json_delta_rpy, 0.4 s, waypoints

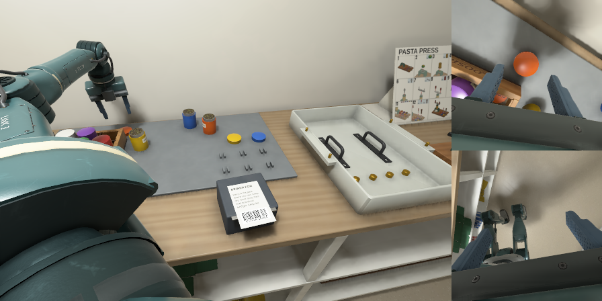R 391 -279 400, 0 0 -100, 0 -100 0, 110. L 283 796 101, 7 17 -98, 95 -32 2, 66. Base. Head 45 39. Camera 90 60 454, 55 55 -63, 70 -71 0

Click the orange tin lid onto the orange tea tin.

{"left": {"position": {"x": 3.2, "y": 3.0, "z": -75.1}, "rotation": {"roll": 0.7, "pitch": 0.0, "yaw": 0.0}}, "base": {"forward": -0.1, "left": 0.0, "turn_left": 0.0}}
